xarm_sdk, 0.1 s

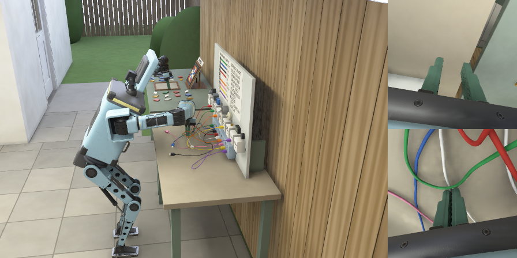R 496 20 29, -4 -20 -98, 97 -25 1, 2. L 404 444 254, 20 0 -98, 0 100 0, 30. Base. Camera 185 -2397 1160, 13 90 -41, 99 -14 0
right.set_servo_cartesian([496.3, 20.1, 29.2, 179.5, 11.6, 75.3])
right.set_gripper_position(18)
left.set_servo_cartesian([404.3, 444.5, 253.5, -180.0, 11.6, 179.9])
left.set_gripper_position(229)
base.move(0.0, 0.0, 0.0)

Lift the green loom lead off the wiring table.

right.set_servo_cartesian([483.2, 48.3, 42.2, 179.6, 11.7, 75.4])
right.set_gripper_position(0)
left.set_servo_cartesian([404.2, 444.6, 252.8, -180.0, 11.5, 179.9])
base.move(0.2, 0.0, 0.0)
